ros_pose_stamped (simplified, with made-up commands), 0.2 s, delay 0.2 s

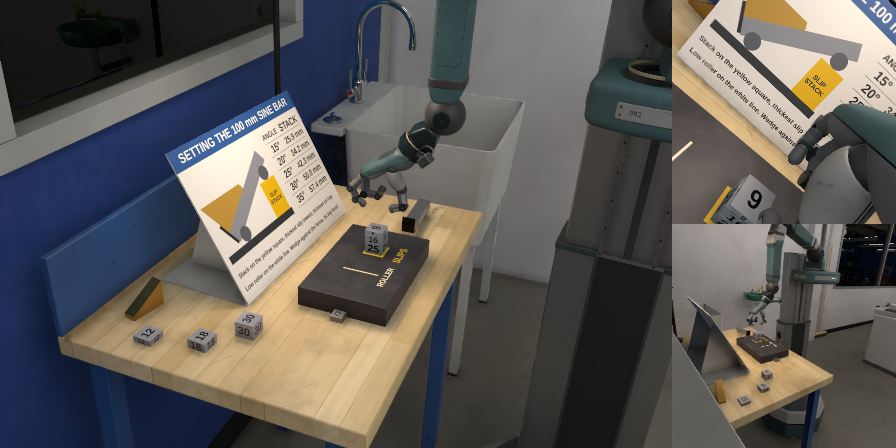R 159 -453 991, 5 1 -100, 11 -99 -1, 30, tips 16 16 107, 16 78 108, 6 43 74. Base. Camera 1271 42 1596, -78 -41 -46, -47 88 2
pose: {position: {x: 0.1588, y: -0.4529, z: 0.9908}, orientation: {x: -0.998, y: -0.054, z: -0.025, w: 0.006}}
gripper: {position: 0.0300}
thumb: {thumb_x: 0.0165, thumb_y: 0.0156, thumb_z: 0.1075}
index: {index_x: 0.0162, index_y: 0.0779, index_z: 0.1076}
middle: {middle_x: 0.0064, middle_y: 0.0432, middle_z: 0.0743}
base: {forward: 0.0000, left: 0.0000, turn_left: 0.000}

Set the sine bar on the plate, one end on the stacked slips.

pose: {position: {x: 0.1589, y: -0.4529, z: 0.9904}, orientation: {x: -0.998, y: -0.054, z: -0.026, w: 0.006}}
gripper: {position: 0.0621}
thumb: {thumb_x: 0.0161, thumb_y: -0.0024, thumb_z: 0.1229}
index: {index_x: 0.0180, index_y: 0.0985, index_z: 0.1245}
middle: {middle_x: 0.0043, middle_y: 0.0700, middle_z: 0.1151}
base: {forward: 0.0000, left: 0.0000, turn_left: 0.001}
